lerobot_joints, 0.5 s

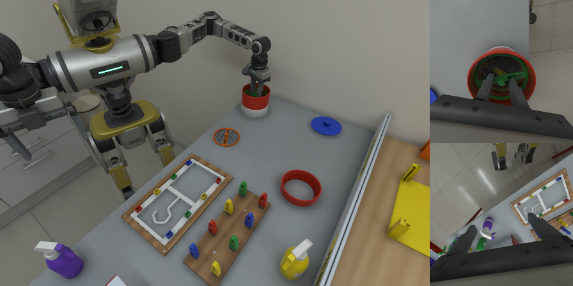R joints 131 49 -102 113 -58 98 -117, 356 -188 314, 0 0 -100, 0 100 0, 110. L joints 91 124 -97 113 87 -85 79, 179 556 100, 0 0 -100, -100 0 0, 35. Torso joints 436. Base. Camera 874 -64 675, -62 35 -70, 52 86 -3
{"right_j1.pos": 130.8, "right_j2.pos": 49.0, "right_j3.pos": -102.1, "right_j4.pos": 112.6, "right_j5.pos": -58.3, "right_j6.pos": 97.5, "right_j7.pos": -117.1, "right_grip.pos": 100, "left_j1.pos": 91.5, "left_j2.pos": 123.8, "left_j3.pos": -96.8, "left_j4.pos": 112.6, "left_j5.pos": 86.9, "left_j6.pos": -85.2, "left_j7.pos": 79.0, "left_grip.pos": 31, "t1.pos": 436.3, "forward.pos": 0.0, "left.pos": 0.0, "turn_left.pos": 0.0}

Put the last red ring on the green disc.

{"right_j1.pos": 130.7, "right_j2.pos": 49.0, "right_j3.pos": -102.1, "right_j4.pos": 112.6, "right_j5.pos": -58.4, "right_j6.pos": 97.5, "right_j7.pos": -117.1, "right_grip.pos": 100, "left_j1.pos": 91.1, "left_j2.pos": 118.0, "left_j3.pos": -88.5, "left_j4.pos": 112.6, "left_j5.pos": 90.3, "left_j6.pos": -92.5, "left_j7.pos": 84.6, "left_grip.pos": 31, "t1.pos": 436.5, "forward.pos": 0.0, "left.pos": 0.0, "turn_left.pos": 0.0}
